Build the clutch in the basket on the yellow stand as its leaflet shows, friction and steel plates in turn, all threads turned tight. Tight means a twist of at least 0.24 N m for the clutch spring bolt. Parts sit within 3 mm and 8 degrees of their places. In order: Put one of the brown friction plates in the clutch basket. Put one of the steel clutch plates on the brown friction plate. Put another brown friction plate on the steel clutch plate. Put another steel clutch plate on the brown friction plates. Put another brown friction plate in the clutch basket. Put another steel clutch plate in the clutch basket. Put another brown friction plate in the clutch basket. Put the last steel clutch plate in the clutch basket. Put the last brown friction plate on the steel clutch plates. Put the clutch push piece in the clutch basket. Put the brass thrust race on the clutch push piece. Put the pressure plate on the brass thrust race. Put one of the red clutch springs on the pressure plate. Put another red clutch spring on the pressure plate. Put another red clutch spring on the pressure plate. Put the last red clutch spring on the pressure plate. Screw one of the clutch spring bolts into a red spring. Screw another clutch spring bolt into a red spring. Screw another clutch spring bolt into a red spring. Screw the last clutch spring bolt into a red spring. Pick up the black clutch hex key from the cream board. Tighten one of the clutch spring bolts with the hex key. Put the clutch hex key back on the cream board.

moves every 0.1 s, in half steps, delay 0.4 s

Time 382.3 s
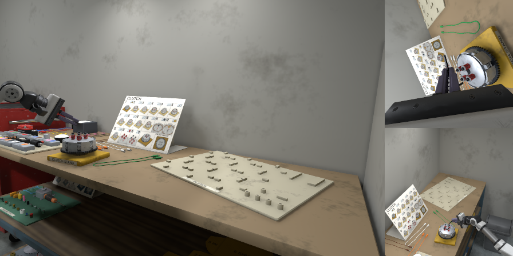C509 R385538490564550558463587466004e280531401

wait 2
R499506498
R499514496
R501514497499498498500
R503508501
R505506502500500500500
R505506502
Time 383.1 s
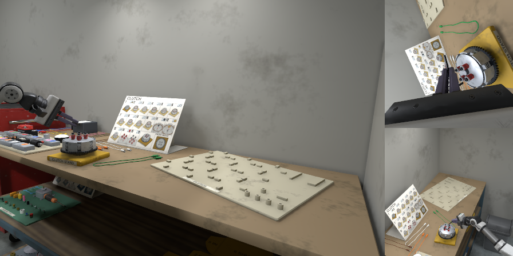C509 R385539490564550558463586466004e280532400

R500508500500502500500
R497508499
R497506499500502500500
hold
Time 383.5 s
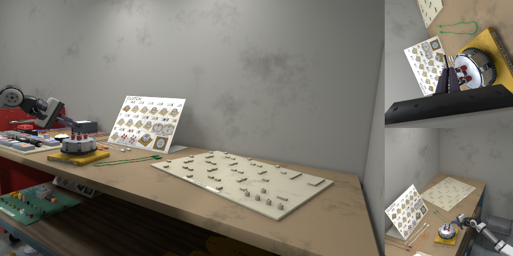C509 R385541490564550559464587466004e280534400

R500500500
hold
hold
R497500497500508500500
